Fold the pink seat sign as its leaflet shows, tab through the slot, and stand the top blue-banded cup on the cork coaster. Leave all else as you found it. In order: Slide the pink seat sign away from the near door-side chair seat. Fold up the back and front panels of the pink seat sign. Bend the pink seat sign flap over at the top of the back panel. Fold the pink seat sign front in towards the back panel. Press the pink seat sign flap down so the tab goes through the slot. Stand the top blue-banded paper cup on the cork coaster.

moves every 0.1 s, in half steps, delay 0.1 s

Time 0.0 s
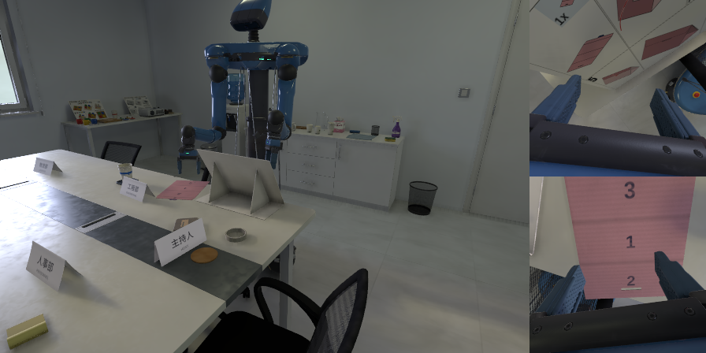C519 R394636646498599485400498501094e427592727 L507608586488597482479516597094e528581670

hold
R495508488492500501500
R487520467478500500500
R482528455470498499500
R480530452466498499500
R480530454466500499500
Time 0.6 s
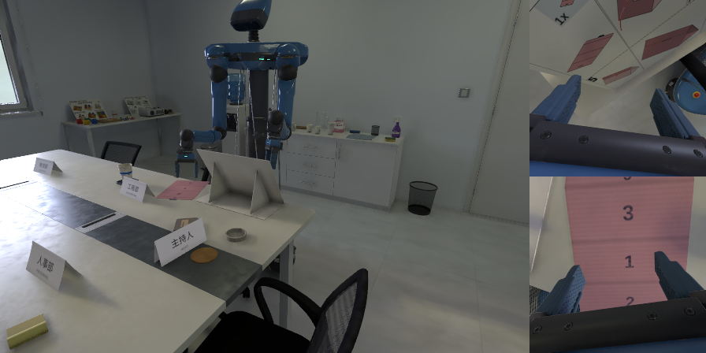C519 R392640640499596472400499501094e427593728 L507608586487597482479516597094e528581670

R480530454466500499500
R480528454466498499500
R480526454466498499500
R483518467476500500500
R493508487488502501500
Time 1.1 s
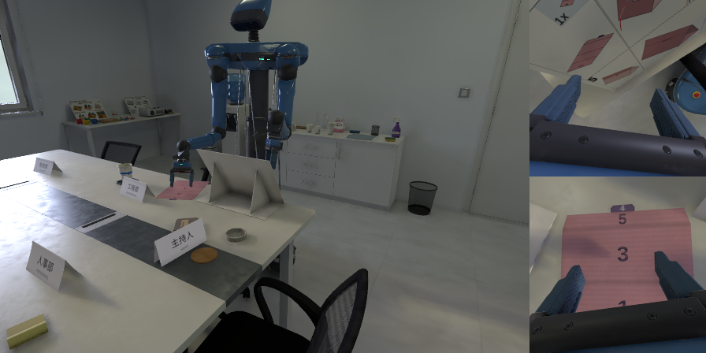C519 R386649626501582442400500499094e427593729 L507608586487597482479516597094e528581670

hold
hold
hold
R500500500
R498504500
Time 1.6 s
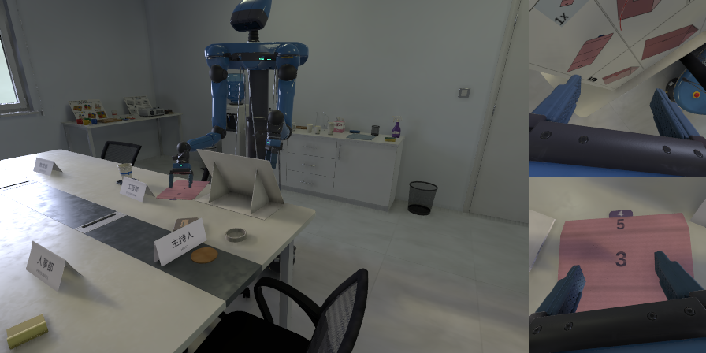C519 R386649625500580440400500500094e427593729 L507608586487597482479516597094e528581670

R498518498
R500530498
R502532498
R502526502
R503516514
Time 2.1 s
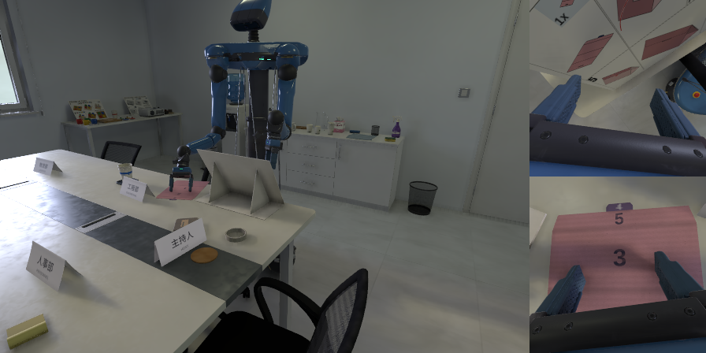C519 R386654625500579439400500500094e426592728 L507608586487597482479516597094e528581670

R506516524
R507516532504502500500
R501516536504504500500
R487516539504506500500
R471516541504508500500
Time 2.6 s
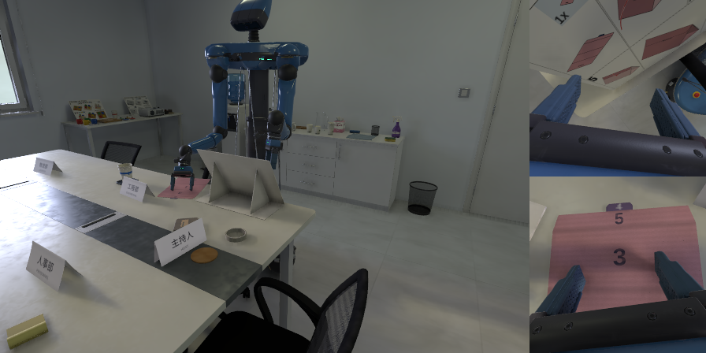C519 R386654630498578438400500502094e428593732 L507609586487597482479515597094e528581670

R456518542506510499500 L498498500
R444518543506510499500
R436516548
R430518552
R429518556506498499500
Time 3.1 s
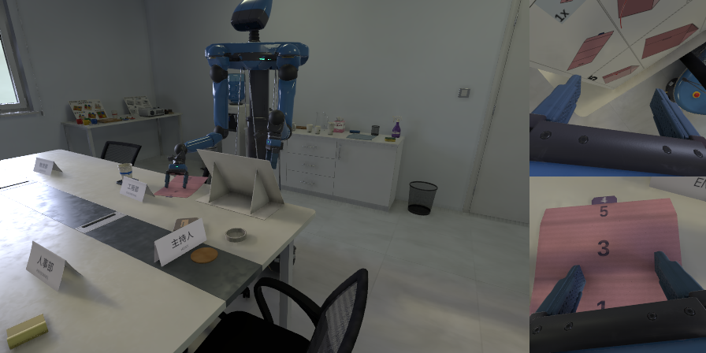C519 R373654640495579438400500508094e429593733 L508608587487597482479516597094e528581670

R429516558506494499500
R427518559506494499500
R429516556504492500500
R433516556504492500500
R436516552504492500500
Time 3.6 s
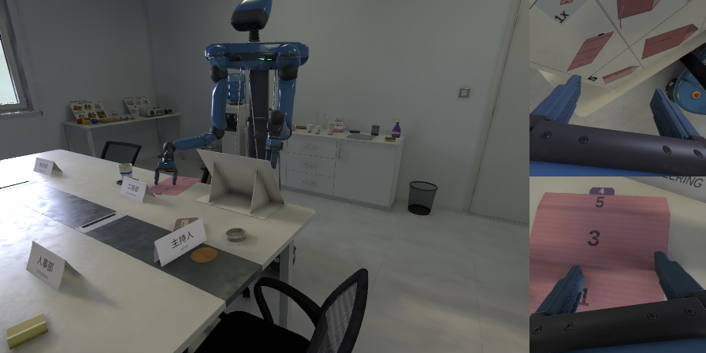C519 R354654654499579439400500502094e423592730 L507608587487597482479516597094e528581670

R442516545504494500500
R449516539502494500500
R459516532
R466516525506498499500
R478516520504498500500
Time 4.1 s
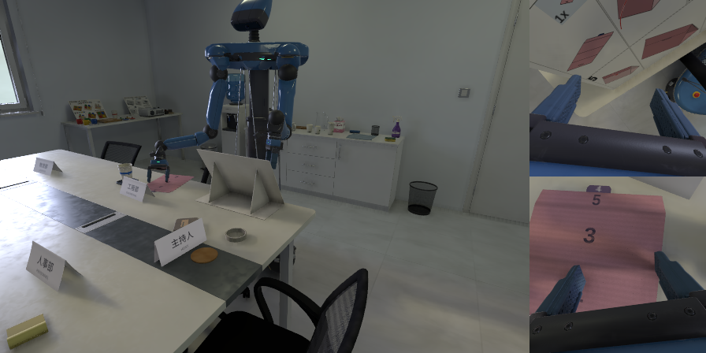C519 R341654663502579439400500497094e413591727 L507608587487597482479516597094e528581670

R485516513
R491516509
R497516506504500500500
R498516504
hold
R498510504 L494500503498506500460
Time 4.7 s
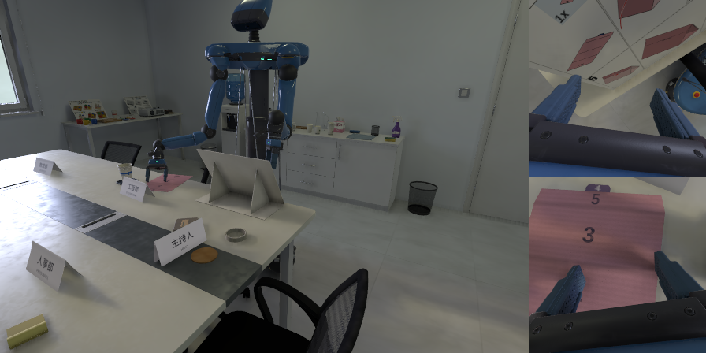C519 R338654665503579439400500496094e410590727 L507608587487597482479516597094e528581670

R498490504 L487502517494532499460
R504468500502494504500 L483506530490556499460
R527450486500466522500 L481506536486566499500
R552446475499440538500 L485506537484568499460
R562448470500432546500 L485506535482568500471
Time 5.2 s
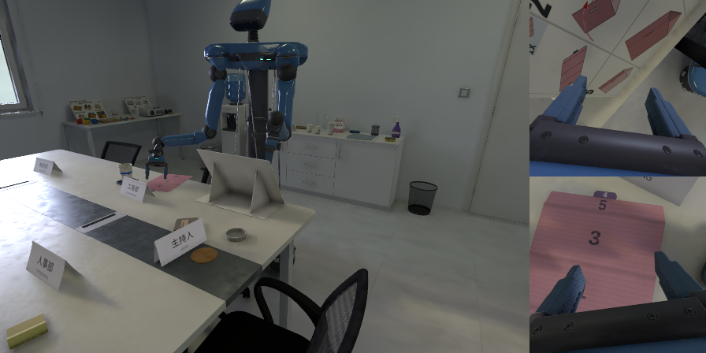C519 R340648664504580440401493485094e413591728 L503609592481596480514523596073e528584676

R562452470498430546500 L483506536480566500500
R559458469496428545500 L481506536480566500500
R555464469496430545500 L481506536478566500500
R558466471496430545500 L481506536476566498500
R560468471494430543500 L481508538474564498500
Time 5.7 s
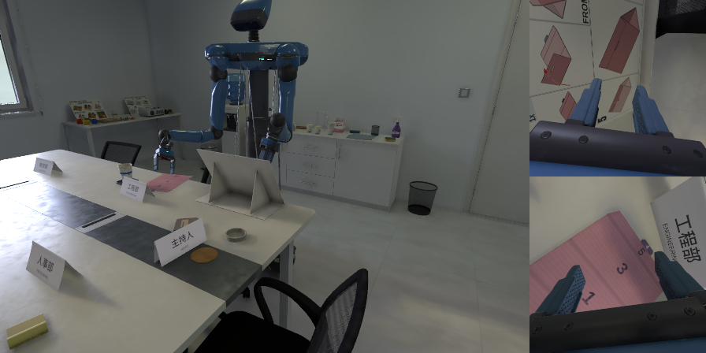C519 R357636656507581442443456431094e422592730 L499611602468592478567538563044e531588687

R559470469492430543500 L483508538472564498500
R559472469492428545500 L483506538470564499500
R560474471492428545500 L481506538470562499500
R558478471492430543500 L481506538468560497500
R558480471490430543500 L481506538466560497500
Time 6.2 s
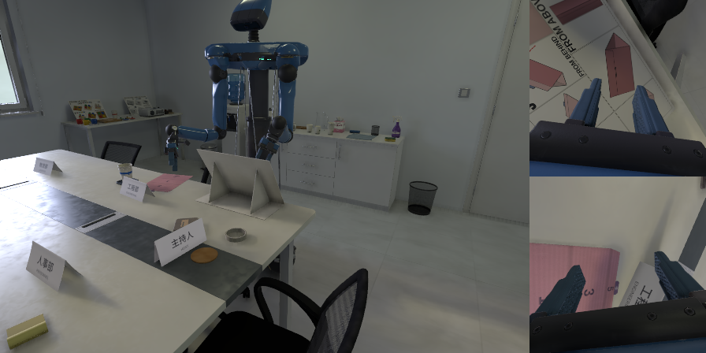C519 R372628649511581443511442419094e427593732 L495613611457587476589546508044e533591699

R559480469490430543500 L481506538464560497500
R559482469488430543500 L481506538462558497500
R554486473489436539500 L483504536464552499500
R531492485494462523500 L490502521480530500500
R510496495 L497500506494510501500
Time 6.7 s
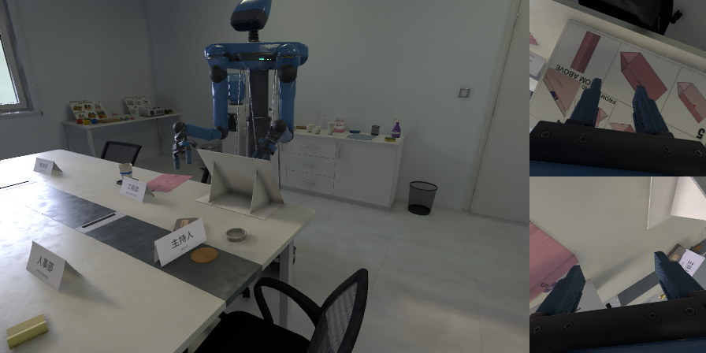C519 R389623640515581444581458460094e429593733 L489614622445579474574533442044e535593712

hold
hold
B500499499
L502500500 B499495494
B497488486
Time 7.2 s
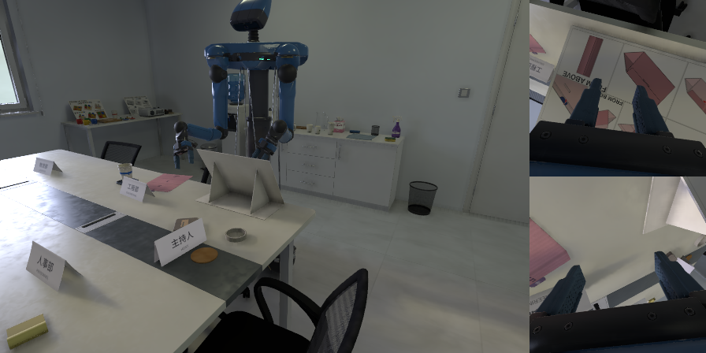C519 R390622639516581444585460465094e429593733 L488614623444579475572531438044e535593713

B495480477
B493472468
B491465460
B489460453
B488456448
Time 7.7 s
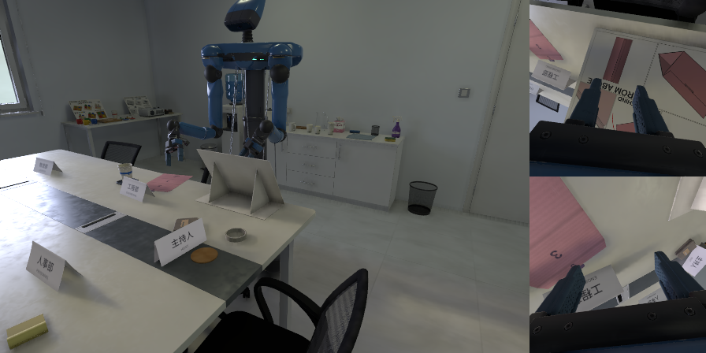C519 R373622652511581443581460458094e417593745 L469615627441578480566532432044e521593713

B487453444
B486452442
B485451442
R500500502 B486452444
B488455447
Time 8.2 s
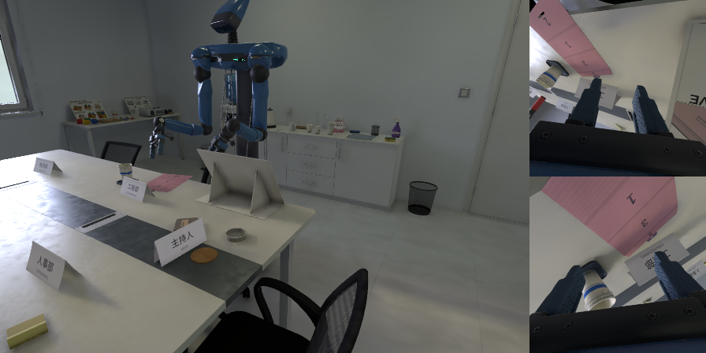C519 R333622690499581442571460442094e396593772 L423615646439579492551531420044e490593720

B489460451
L504500498500500500500 B490464457
B492470465
B495477473
B497486483
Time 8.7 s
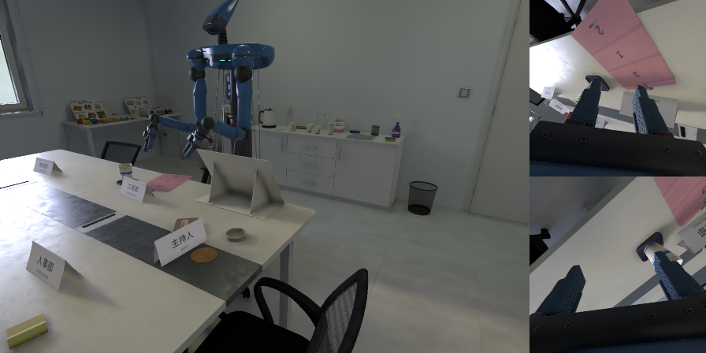C519 R304623734488581443558459429094e382593798 L383614673439579504534531411044e467593730

B498493492
hold
hold
hold
hold
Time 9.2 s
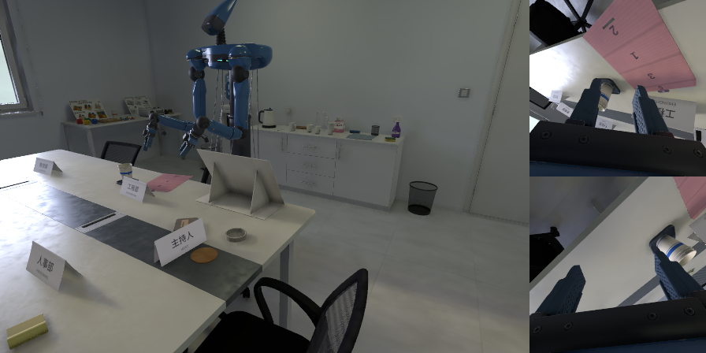C519 R300623741486581444556459428094e381593803 L377614678439579506531531410044e462593732

hold
R518508474503474516460 L489520493492514505500
R537516445507448534460 L480542482485526509500
R546518434507438539460 L476548476481530512500
R547514436507438539460 L476546474479530512500
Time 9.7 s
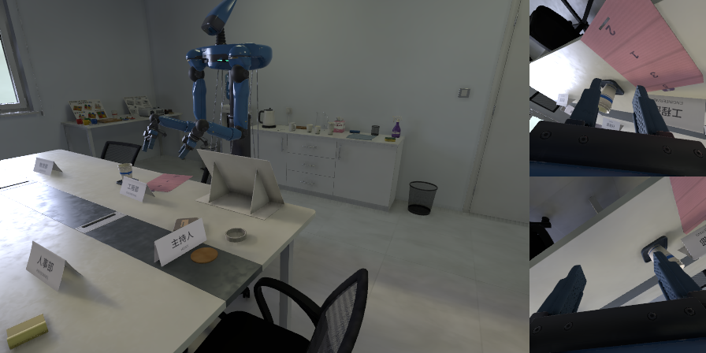C519 R304624735487581443573469439084e382593804 L375619676437577508521527406044e462593731

R543512438507440539460 L476548478477528510500
R543512438505440540460 L478550480479524510500
R543512438504438540460 L480552484483520510500
R543510438504438540460 L485554485485516507500
R543512438504438540467 L487556485484512505500
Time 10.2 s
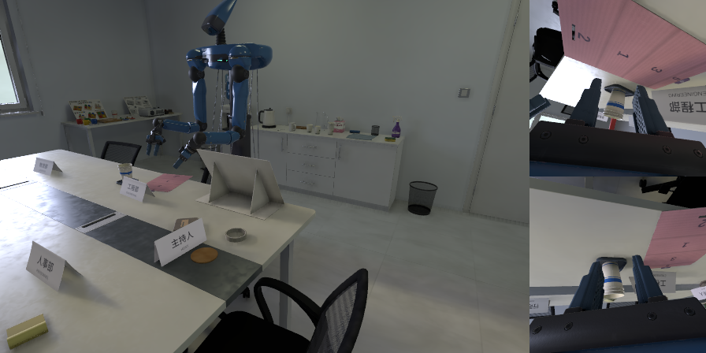C519 R316628718490580441599506491033e382593804 L368633670432572510495509401044e458592727

R543514438504440542500 L489554487486510503500
R543516438504440542500 L493532495492506503500
R543516438504440540500
R543520440502440540500
R543524442500440542500
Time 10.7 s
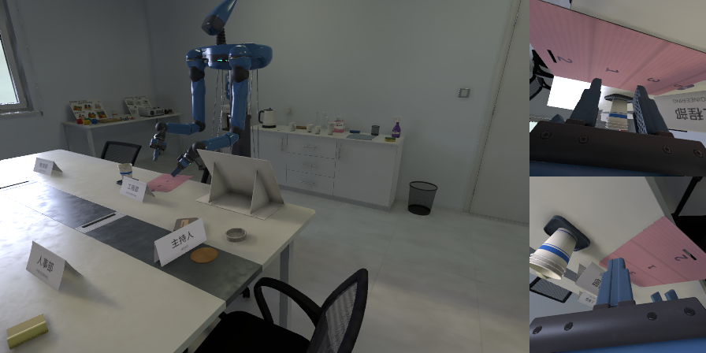C519 R328633700493579440578542546000e379593800 L366643668430571509487500401044e456592725

R543528440500440542500
R543532438500440542500
R541536438498440542500
R539538444497444538500
R525524468498466524500 L500500500
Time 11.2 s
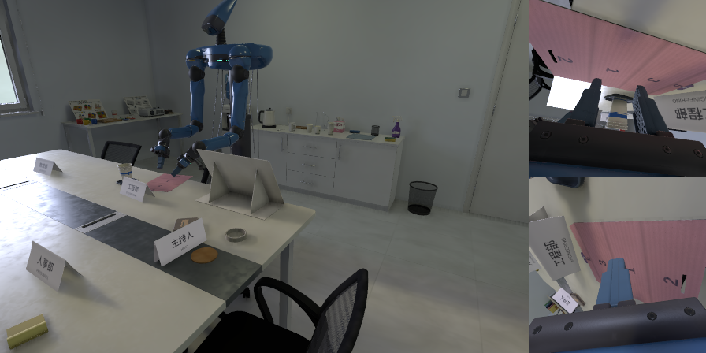C519 R340641683497577437520563575000e376592793 L366643668430571509487500401044e457592725

R507508489499488508500
R500500502
hold
R500504502
R500528502
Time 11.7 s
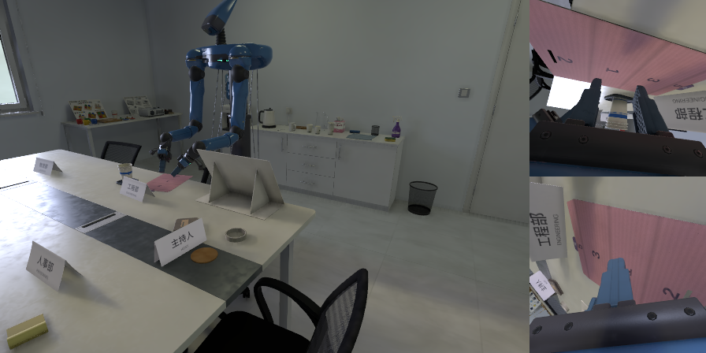C519 R343644679499576436501564576000e376592790 L366643668430571509487500401044e457592725

R498548504
R498548502500502500500
R500536502
R500524500
R498516502
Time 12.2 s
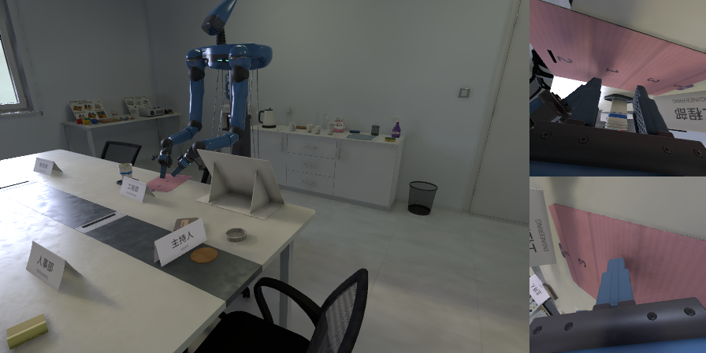C519 R343654680499577436502564577000e375591789 L366643668430571509487500401044e457592725

R489514507502496500500 L496504500
R477512514502494500500 L490508499
R466512523502492500500 L488508499
R456514528504490500500 L488508501
R452514530504488500500 L488508501
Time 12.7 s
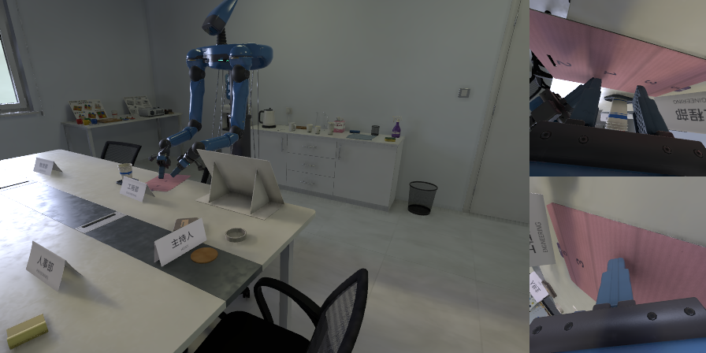C519 R339655681501576435498565576000e374591789 L365644668430571509487500401044e456592724

R454514528504488500500 L488508501
R462514523504490502500 L490508501
R472514519504492502500 L490508501
R483514514
L496502498
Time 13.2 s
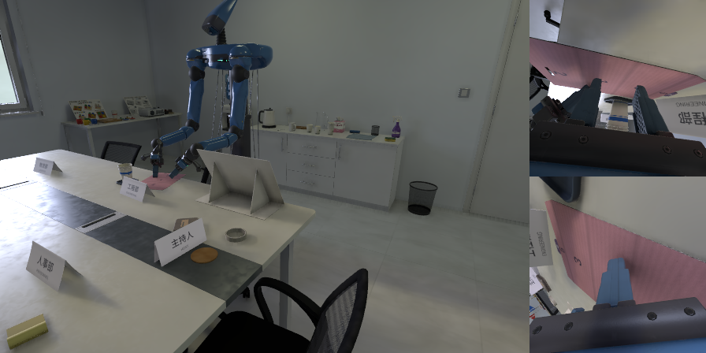C519 R330655687507576435491565575000e370591788 L363646669430571509487500401044e454592723

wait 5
L498502498
hold
hold
hold
R499512516
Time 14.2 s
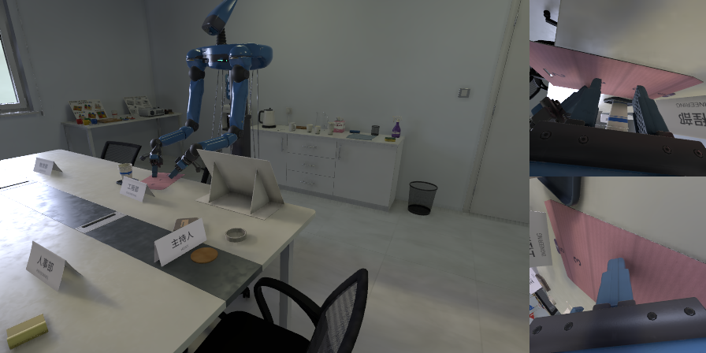C519 R328655688508576435490565575000e369590787 L362647668430571509487500401044e454592723

R502510524
R504498520 L496502498500502500500
R507486513 L494504499
R527482528504502500500 L496506498500504500500
R552488548506504499500 L498508500
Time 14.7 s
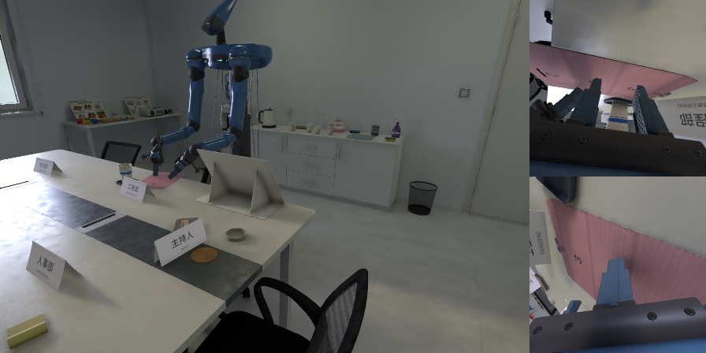C519 R329654691508576436491565576000e372591791 L361647668430571509486500401044e453592722

R565494558506504501500 L498506500500504500500
R565496558504506502500 L496504500500504500500
R565498558504506500500 L496506498500504500500
R563498559504504500500 L496508498500504500500
R563496557504504500500 L496508498
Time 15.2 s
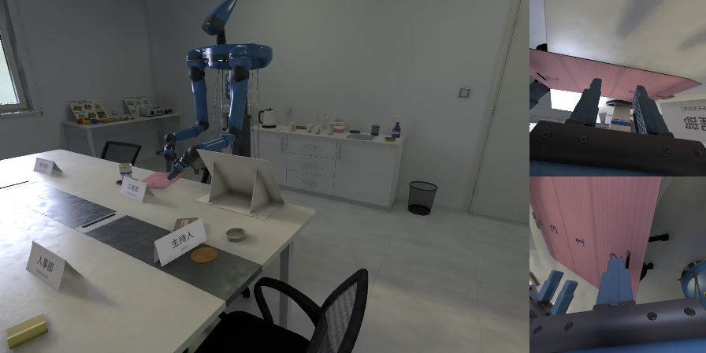C519 R347652708504580440494561579000e384593808 L360649668430571513482500402044e452591720

R559502553504504500500 L496508498500502500500
R537528531 L498514500
R513554507 L500522500500502500500
R500558496 L500524500
R497546494 L498522498
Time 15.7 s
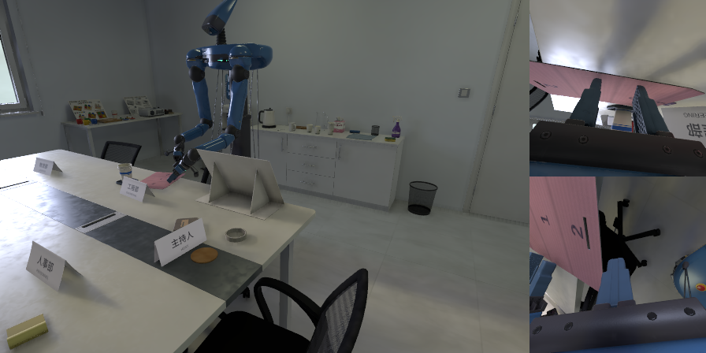C519 R356659716503581441496559581000e390591820 L360654668431571514480500402044e450590718

R494524476 L500516500
R491504463
R491484469500502500500
R497470484498502498500
R497450490496500498500
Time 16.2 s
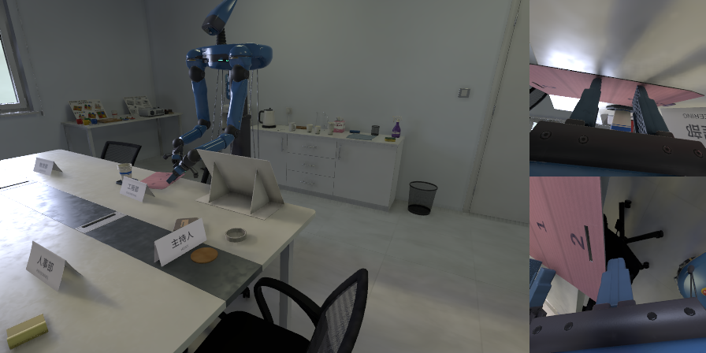C519 R355661710502581441497559581000e387592814 L359654667430570514480500402044e449590717

R497434486494500501500
R493430470494500501500
R490434453492500499500
R484448431492500499500
R483464419492498501500
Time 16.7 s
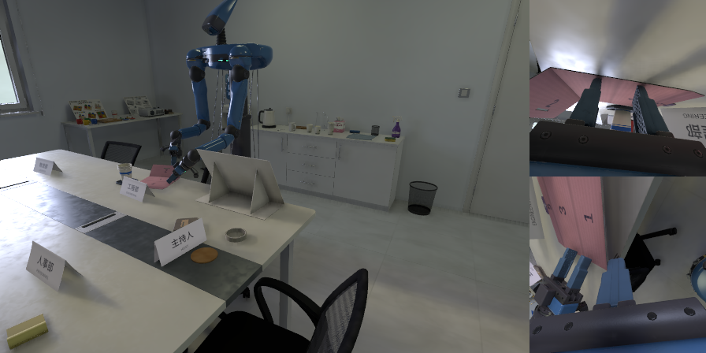C519 R354645705503577436497564577000e386592813 L359654667430570514480500402044e450590717

R483486417494500501500
R483504421494500499500
R484518435494500499500
R488524451494500501500
R494516474
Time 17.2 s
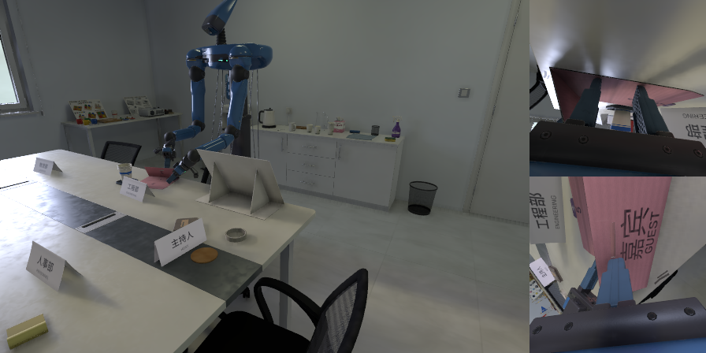C519 R349643683503573431497569573000e379592797 L359654667430570514480500402044e450590717

R500502496
R504482518
R503464534
R489444535502500500500
R473436531504500500500
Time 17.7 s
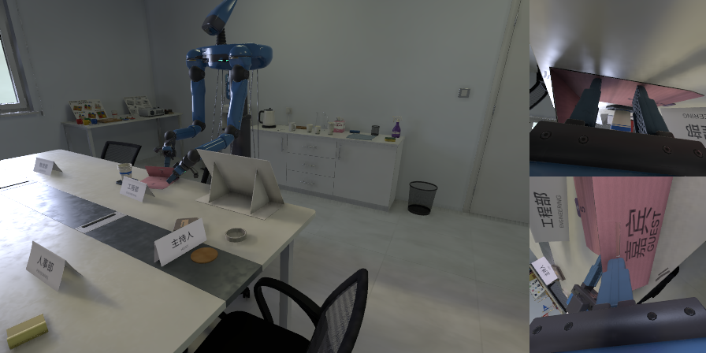C519 R350639686503572431497569572000e379593799 L359654667430570514480500402044e450590717

R456472530504500500500
R447516533506500499500 L502514502
R449536533 L512502501
R459534532 L524486500504500498500
R475528532504500500500 L540470495520498500500
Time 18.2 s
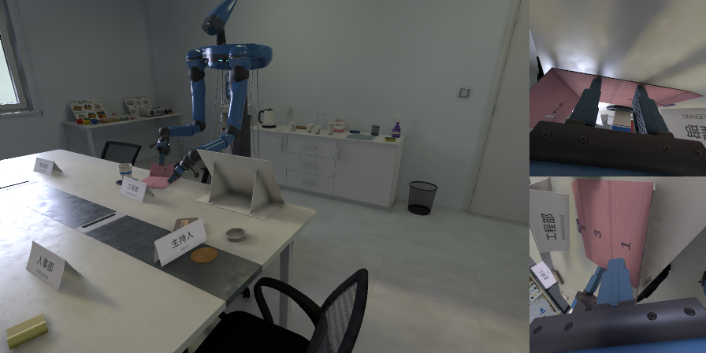C519 R338637695503574433497567574000e380593801 L361653667430570515480500402044e450590718

R489522535506500501500 L553462489537494505500
R499526536504500502500 L539462491545494506500
R505532534 L513466493549494506500
R507540530 L497466492549494508500
R504544524502500500500 L493464491549496508500
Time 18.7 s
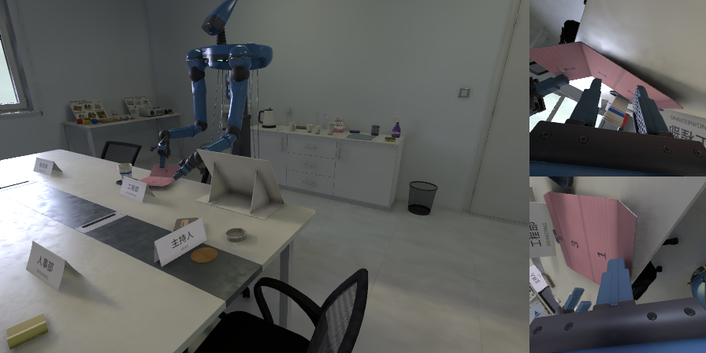C519 R336645704503576435496565576000e382593805 L369644665426558535484535408044e451590713

R501540516 L493462491549496506500
R501532508 L493464491545494506500
R502518504 L498478496526496504500
R502506502 L500492500510500501500
hold
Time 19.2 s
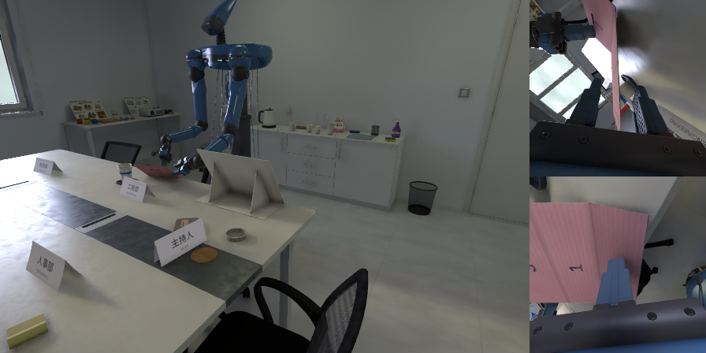C519 R336653707503577436497564577000e383593806 L368636663422539549485564425044e447585702

hold
hold
hold
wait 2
L502500502
hold
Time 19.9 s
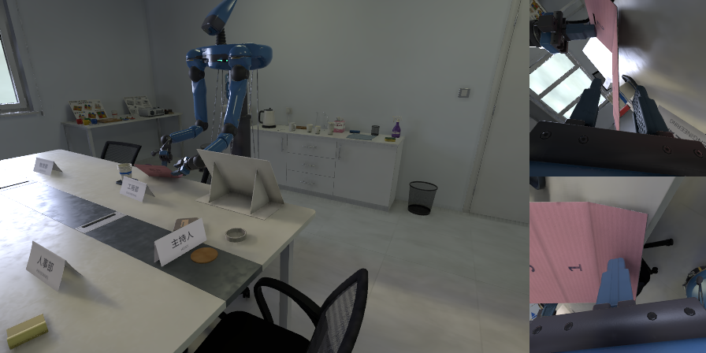C519 R337654707503577436497564577000e383593806 L368636663422538549485564425044e447585701

L500500500
hold
L492502501506500499500
L482504504518498496500
L470506505520498496500
L462504505510500497500
